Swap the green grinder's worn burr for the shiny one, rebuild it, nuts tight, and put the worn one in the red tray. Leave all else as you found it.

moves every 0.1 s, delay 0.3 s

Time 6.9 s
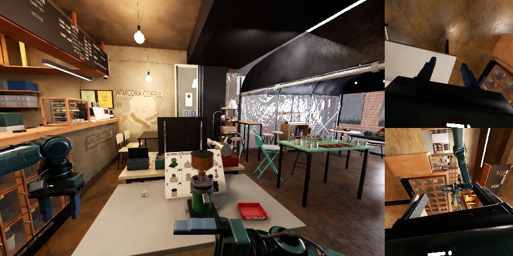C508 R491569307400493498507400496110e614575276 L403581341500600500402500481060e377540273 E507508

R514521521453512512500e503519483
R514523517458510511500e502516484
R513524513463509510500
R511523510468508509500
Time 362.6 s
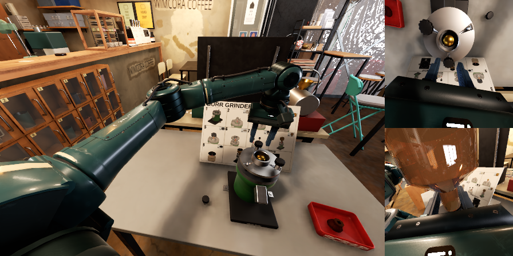C535 R618556293421500562562500579042e630543191 L557576339500600500406500534045e484538330 E529535

L457499478499475500500
L455500476500474500500e458494507
L455503476500472500500e456488504
L455506476499471500500
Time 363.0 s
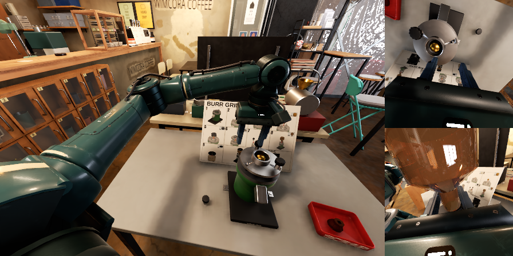C535 R618556293421500562562500579042e630543191 L543573332501600500400501508053e472535333 E529535

L458516478498468501500
L463526481498466501500
L473537485499466500500
L482545490499468500500e481517499
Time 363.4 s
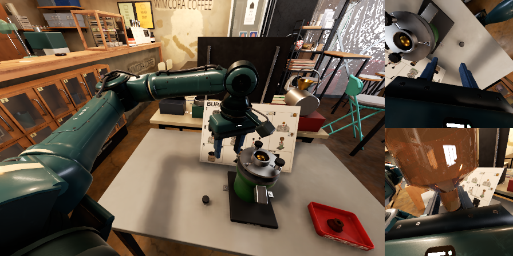C535 R618556293421500562562500579042e631543191 L524575322501600501406501465053e453534336 E529535

L490549494499471500500e491522500
L496549497499473500500e497529499
L498547498499475500500e498526499
L498543499500479500500e500522498
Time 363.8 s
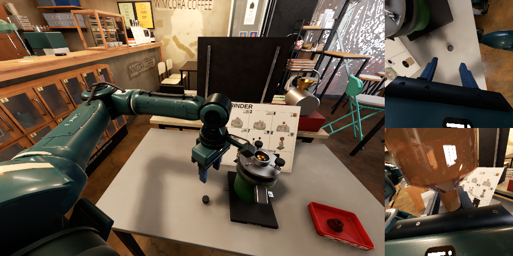C535 R618556293421500562562500579042e631543191 L513593316500600500435501424053e441540335 E529535

L499534499500486500500
L500525499500492500500
L500519500500496500500
L500515500
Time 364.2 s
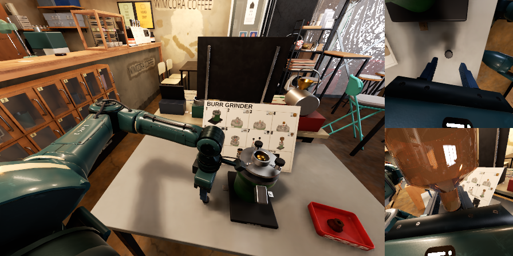C535 R618556293421500562562500579042e630543191 L512613315500600500464500407053e440551335 E529535

L500508499
hold
hold
hold
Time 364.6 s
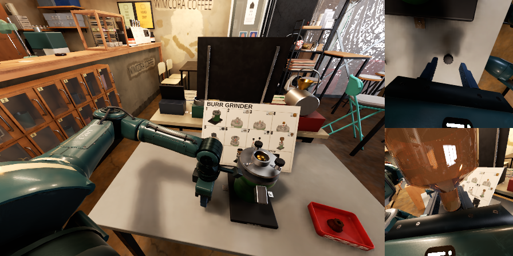C535 R618556293421500562562500579042e630543191 L512621315500600500470500405053e440557334 E529535

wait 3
L500506501500499500486
L501513502
L501515502
L500513501
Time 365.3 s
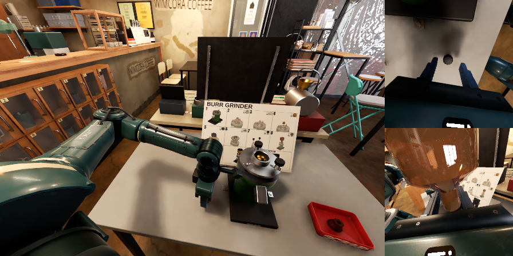C535 R618556293421500562562500579042e630543191 L512621315500600500470500405053e440557334 E529535

L500508500
hold
hold
L500499500500501499476
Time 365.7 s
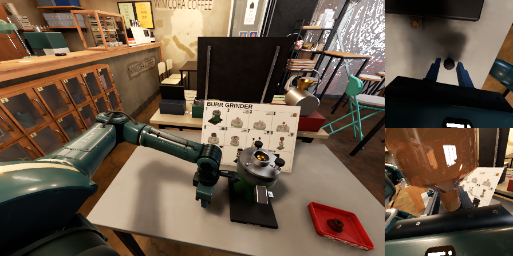C535 R618556293421500562562500579042e630543191 L512627316500600500470500404039e441560334 E529535

hold
L500500500500500500500
hold
hold
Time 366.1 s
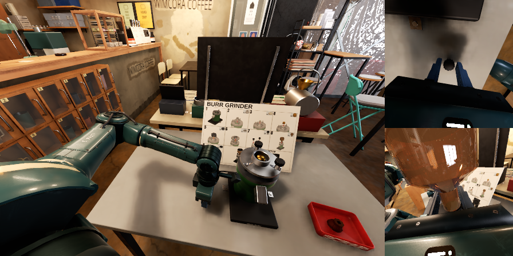C535 R618556293421500562562500579042e630543191 L512627316501600500470500405030e440560333 E529535

L500500500
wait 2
L500492500
L500483500
L500476500500498500500
L499472500500495500500
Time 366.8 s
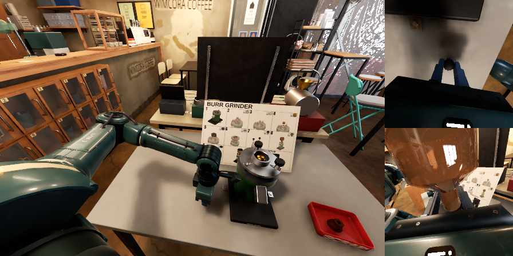C535 R618556293421500562562500579042e630543191 L512627316500600500470500405024e440560333 E529535

L500468501500487500500e500485502
L501466501500477501500e501483503
L501464500500467501500e503484502
L501463500500460500500e501482502
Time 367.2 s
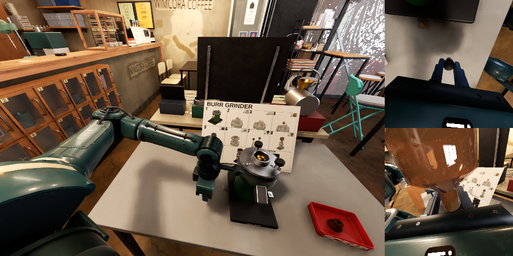C535 R618556293421500562562500579042e630543191 L512618316501600500473500404024e440556334 E529535

L501462501500457500500
L501462501499456500500
L502462501499457500500
L503465501500457500500
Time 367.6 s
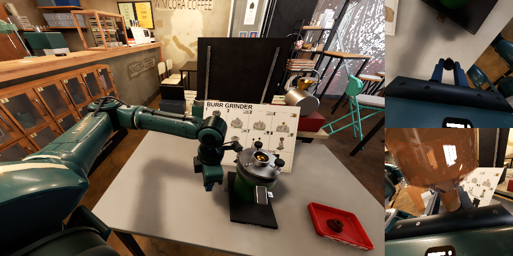C535 R618556293421500562562500579042e631543191 L513601316500600501520501402024e440548335 E529535

L508469502500456500500
L512474503499456500500e513481500
L517479504499457500500
L522484505500457500500
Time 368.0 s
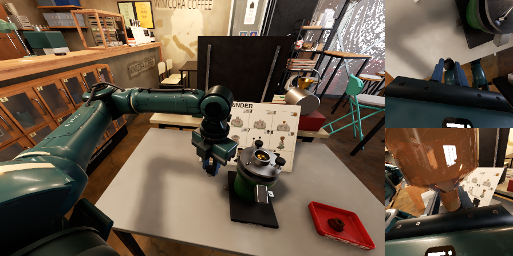C535 R618555293421500562562500579042e631543190 L514584316500600501576500435024e442540335 E529535

L527490506500457500500
L532494507500457500500
L535497507500457500500
L536500508500458499500e530492496
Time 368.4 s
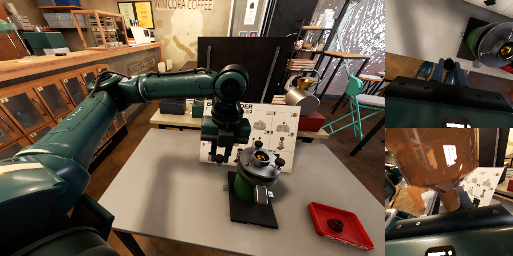C535 R618556293421500562562500579042e631543191 L521575318499600500600501496024e449533335 E529535

L533502507501463499500
L526503506501469500500
L516508504500481499500
L507511502500492499500
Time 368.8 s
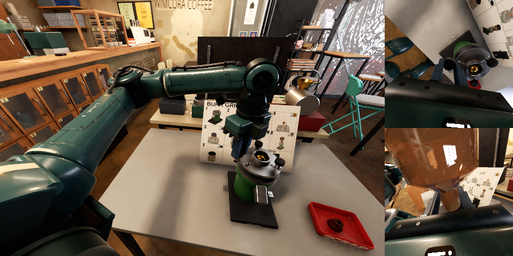C535 R618556293421500562562500579042e630543191 L536573321499600499582501558024e463530334 E529535

L501508500
L500502500500499500500
L500500500
hold
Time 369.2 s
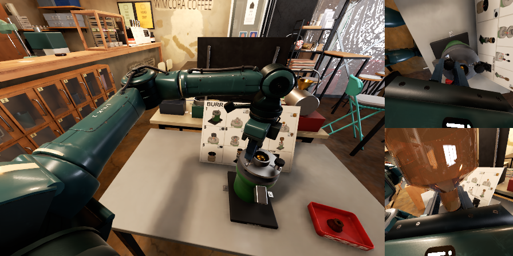C535 R618556293421500562562500579042e630543191 L544577323500600500560501580024e470531333 E529535

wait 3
L500501499
L500502498
L501504498
L501505499
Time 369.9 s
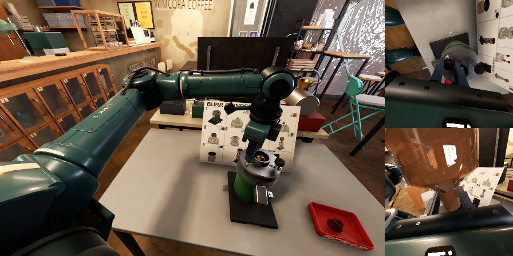C535 R618556293421500562562500579042e630543191 L544577323500600500559501581024e470531333 E529535

L500505500
L500505500
L500506500
L500505500
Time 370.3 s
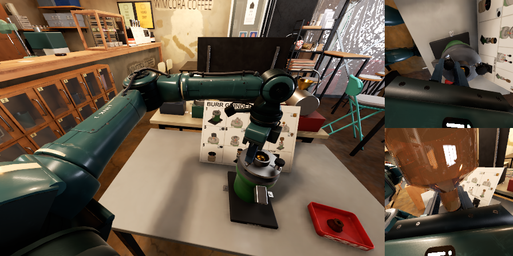C535 R618556293421500562562500579042e631543191 L544579323500600500559501581024e470532333 E529535

hold
L500500500
hold
hold
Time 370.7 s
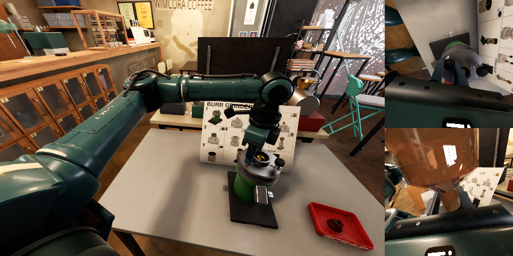C535 R618556293421500562562500579042e631543191 L544580323500600500559501581024e470532334 E529535

hold
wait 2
L500500500501523499500
L500500500501547499500
L500500500501554500500
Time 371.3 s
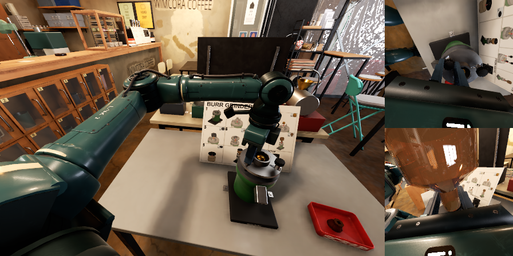C535 R618556293421500562562500579042e631543191 L544580323500600499559501581024e470532334 E529535

L500500500501554499500
L500500500500555499500e500501500
L500500500500555499500
L500500500500555499500
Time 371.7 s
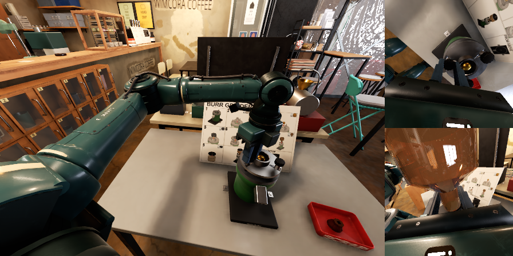C535 R618556293421500562562500579042e630543191 L544580323499600500593501537024e470534334 E529535

L501500500500555499500
L501500500500554499500
L501500500500554499500e501500500
L501500500500555499500
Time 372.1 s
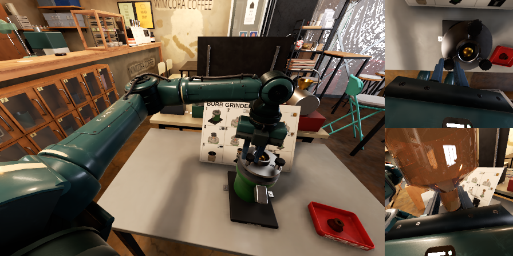C535 R618556293421500562562500579042e630543191 L544580323500600500590500456024e470535334 E529535

L500501500500555499500
L500501500500554499500
L501501500500554500500
L501501500500555500500e500500500
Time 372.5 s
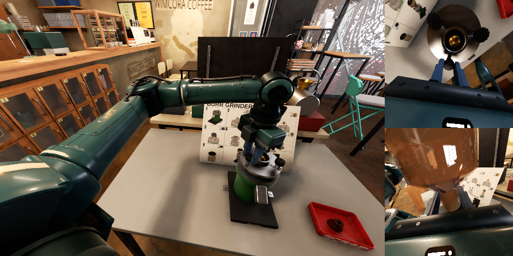C535 R618556293421500562562500579042e631543191 L544580323500600500528500404024e471536334 E529535

L501501500500555499500
L501501500500555499500
L501501500500555500500
L501501500501554499500
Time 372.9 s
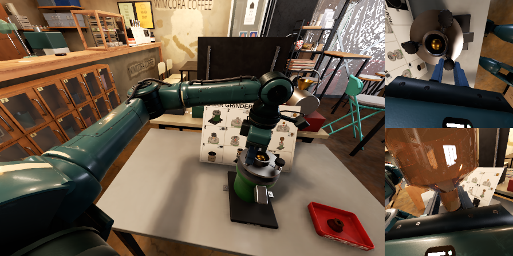C535 R618556293421500562562500579042e631543191 L544580323500600500448500414024e471538334 E529535

L500501500500554499500
L500501500500555500500e500499500
L500501500501555499500
L501501500501555499500
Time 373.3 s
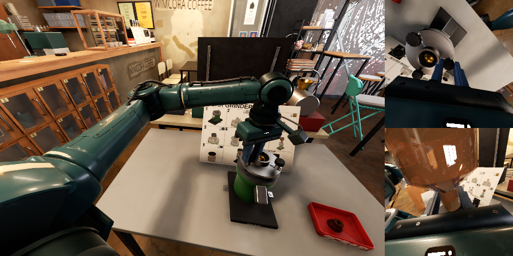C535 R618556293421500562562500579042e631543191 L544580323500600500402500481024e471540334 E529535

L500501500500555500500
L500501500500554500500
L500501500500551500500
L500501500500532500500
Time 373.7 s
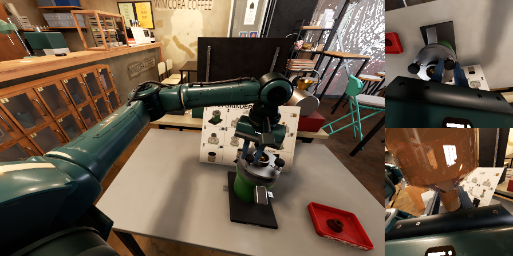C535 R618557293421500562562500579042e631543191 L544580323500600500420500560024e471540334 E529535

hold
hold
L500501500500500500500
hold
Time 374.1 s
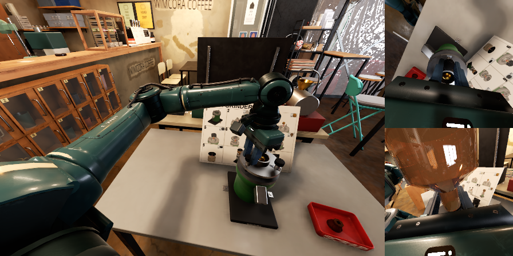C535 R618557293421500562562500579042e631543191 L544580323500600500476500597024e471541334 E529535

L500501500500496500510
L500501500500477500509e499496500
L500501500500456500500
L500499500500447500500
L500500500500445500500
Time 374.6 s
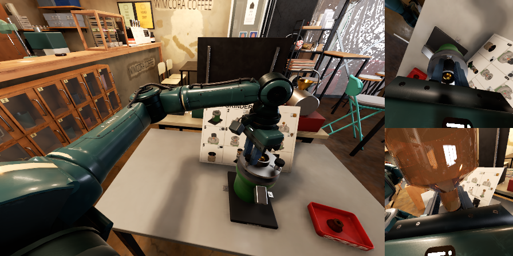C535 R618557293421500562562500579042e631543191 L544581323500600500476500597026e471541334 E529535

L500500500500445500500e499496500
L500500499500446500500
L500499500500446500500
L500500500499445500500
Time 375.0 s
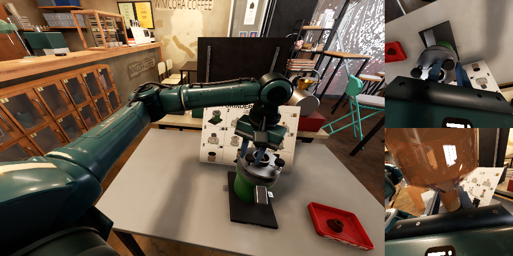C535 R618556293421500562562500579042e631543191 L544581323500600500417500555033e471541334 E529535

L500500500499445500500e499497500
L500500500500446500500
L500499500500446500500
L500500500500446500500
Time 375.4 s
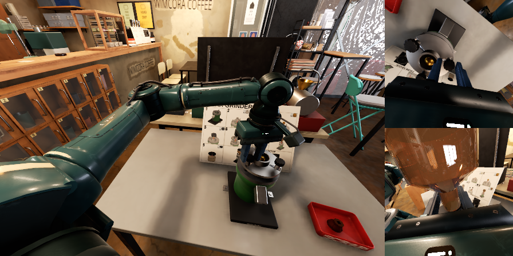C535 R618556293421500562562500579042e630543191 L544580323500600500403500475033e471540334 E529535

L500500500500445500500e499496500
L500500500499445500500
L500499500499446500500
L499500500500446500500e498496500
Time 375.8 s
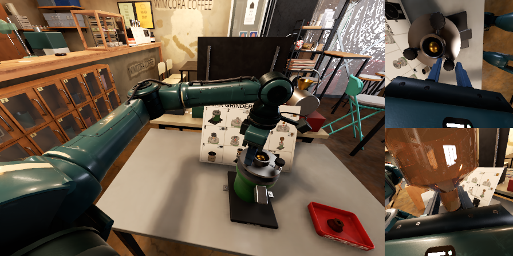C535 R618556293421500562562500579042e630543191 L544580323500600500453500412033e471539334 E529535

L500500499500446500500
L500500500500446500500
L500500500499445500500e498496500
L500500500499445500500
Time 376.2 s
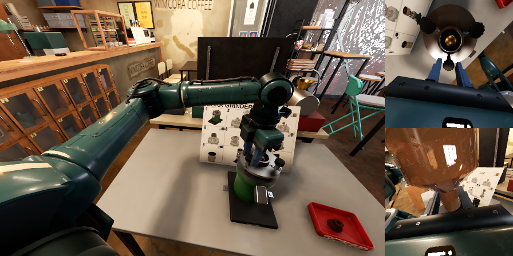C535 R618556293421500562562500579042e630543191 L544580323500600500533500406033e471537334 E529535

L500499500500446500500
L499500500500446500500
L499500500500446500500e498496500
L500500500500445500500
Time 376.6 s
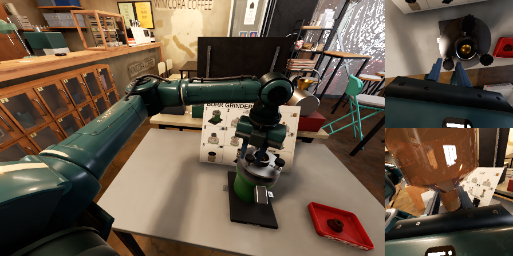C535 R618556293421500562562500579042e630543191 L544580323500600500592500461033e471536334 E529535

L500499500500445500500e501494499
L500500500500451500482
L500500500
L500500500500503500500
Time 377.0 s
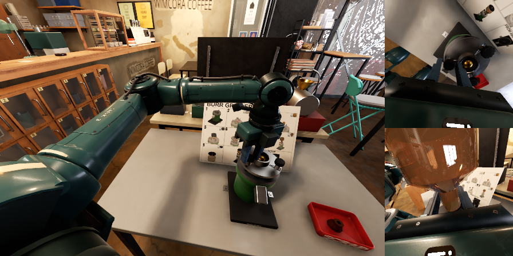C535 R618556293421500562562500579042e631543191 L544580323500600500591500542033e470534334 E529535

L500500500500528499500
L500500500500545500500
L500500500500553500500e501501500
L500500500500554500500
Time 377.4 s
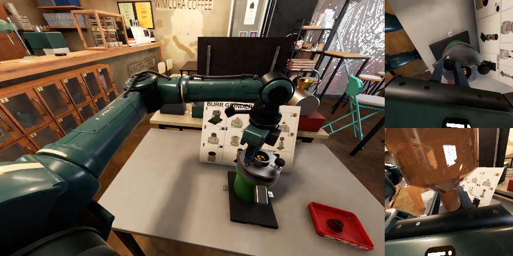C535 R618556293421500562562500579042e631543191 L544580323499600500569500573024e470533334 E529535

L500500500500554500500
L500500500500553500500
L500500500500553500500
L501500500500554500500e500501500
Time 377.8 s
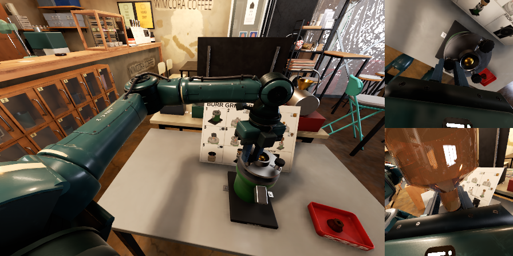C535 R618556293421500562562500579042e630543191 L544580323500600500600500507024e470535334 E529535

L501500500500554500500
L501500500500553500500
L501500500500553500500
L501500500500554499500
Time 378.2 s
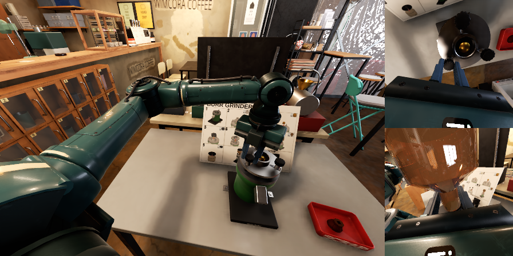C535 R618556293421500562562500579042e631543191 L544580323500600500573500432024e471536334 E529535

L501500500500554499500e500499500
L501500500501553499500
L501500500501553499500
L501500500500554500500
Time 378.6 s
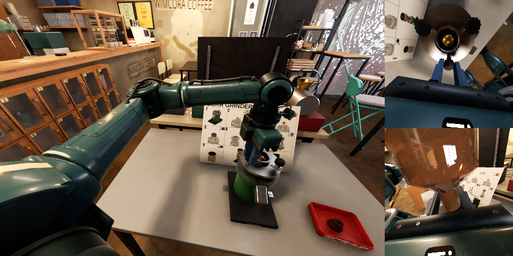C535 R618556293421500562562500579042e631543191 L544580323500600500501500400024e471538334 E529535

L501500500500554500500
L501500499501554499500
L501500499501554499500
L501500499500553499500e500499500
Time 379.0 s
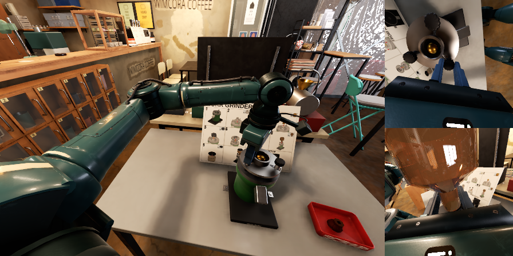C535 R618556293421500562562500579042e631543191 L544580323499600500428499431024e471539334 E529535

L501500500500553499500
L500500500500554499500
L500500500500554499500
L500500499500554499500
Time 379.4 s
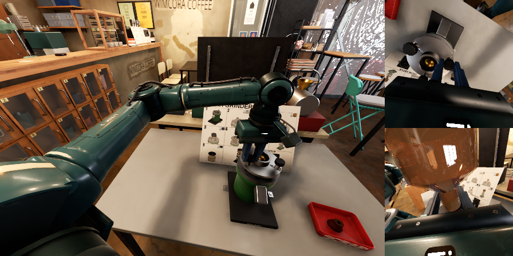C535 R618556293421500562562500579042e631543191 L544580323499600500400500505024e471540334 E529535

L500500499500553499500e500499500
L500500500500550500500
L500500500500531500500
L500500500500511500500
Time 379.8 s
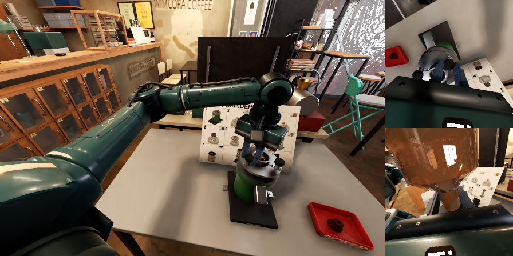C535 R618556293421500562562500579042e630543191 L544580323500600500436500577024e471541334 E529535

hold
hold
L500500500500476500510
L500500500500453500509
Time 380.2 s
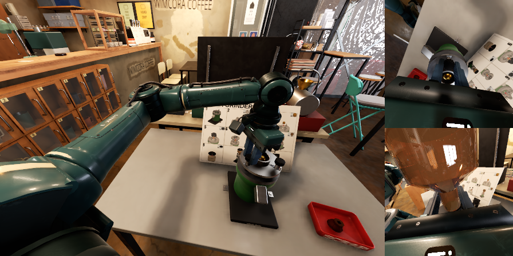C535 R618556293421500562562500579042e630543191 L544580323500600500478500598024e471540334 E529535

L500500500500446500500e500498500
L500500500500446500500
L500500500500445500500
L500500499500445500500e499497500
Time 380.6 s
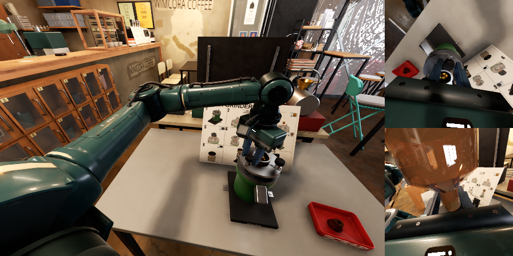C535 R618556293421500562562500579042e630543191 L544580323500600500446500584034e471541334 E529535

L500499499500446500500
L500499500500446500500
L500500501500445500500e499497500
L500500500500445500500
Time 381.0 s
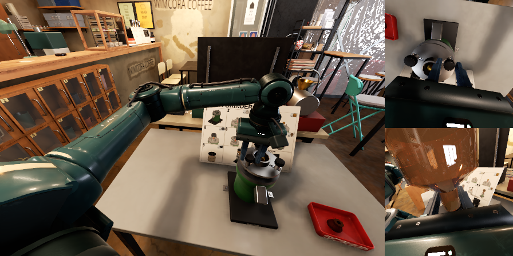C535 R618556293421500562562500579042e630543191 L544581323500600500401500517033e471540334 E529535

L500500500500446500500
L500500500499446499500
L500500500499445499500e499495500
L499500500500445500500
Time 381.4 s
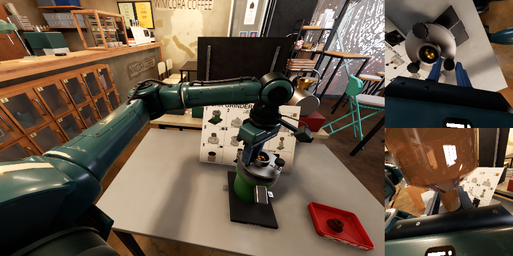C535 R618556293421500562562500579042e630543191 L544580323500600500421500439033e471539334 E529535

L499499500500445501500
L500500500499446500500
L500500500500446500500e499497500
L499500500500445500500
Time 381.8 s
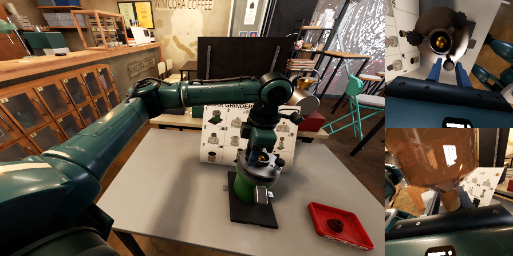C535 R618556293421500562562500579042e630543191 L544580323500600500492500400033e471537334 E529535

L500500500500445500500
L500500500499446500500e498497500
L500500500499446500500
L500499500500445500500
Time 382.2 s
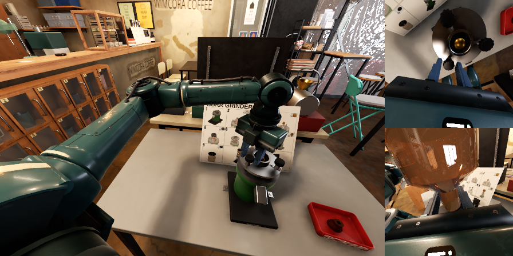C535 R618556293421500562562500579042e630543191 L544581323500600500568500427033e471537334 E529535

L500500500500445500500e499496500
L500500500500446500500
L500500500500446500500e500493499
L500500500500450500482
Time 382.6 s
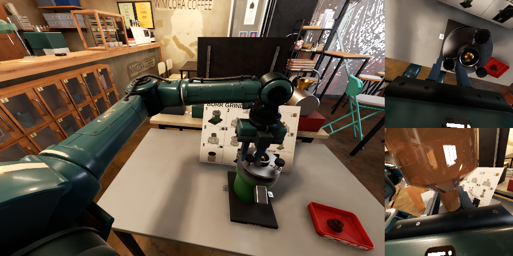C535 R618556293421500562562500579042e631543191 L544580323500600500600500502033e471536334 E529535

hold
L500500499500503500500
L500500500500529500500
L500500500500546500500
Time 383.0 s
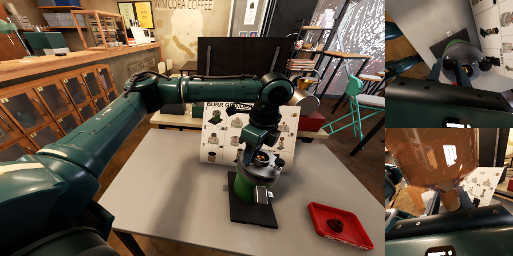C535 R618556293421500562562500579042e630543191 L544580323500600500568500573029e470533334 E529535

L500500500500552499500
L500500500500553499500
L500500500500554500500e500500500
L500500500500554500500
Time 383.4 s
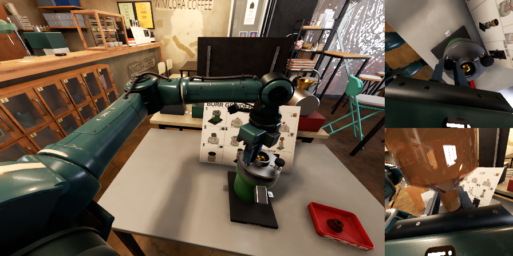C535 R618556293421500562562500579042e630543191 L544580323499600500589500546024e471534334 E529535

L501500500500553499500
L501500500500553499500
L501500500500554499500
L501500500500554499500
